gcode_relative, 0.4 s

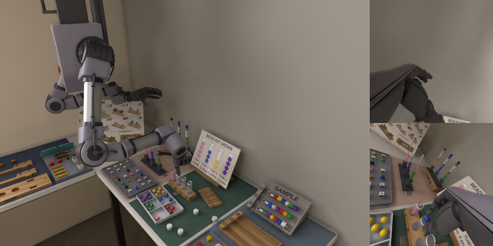R 312 -285 862, 0 0 -100, 56 83 0, 5, tips 14 32 125, 22 60 126, 5 44 63, -12 42 57, -28 40 51. L 344 108 1104, 40 -89 -22, -88 -30 -37, 96, tips 15 12 123, 26 -105 124, 5 -106 125, -16 -106 121, -40 -102 103. Base. Camera -98 -1221 1560, 39 82 -41, 90 -44 -3

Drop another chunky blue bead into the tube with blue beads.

T1 G91 G1 X0.0 Y0.0 Z0.0 A0.0 B0.0 C0.0 S11.4
T1 M100 (thumb) -0.3 -4.7 0.2
T1 M100 (index) 0.1 4.5 0.2
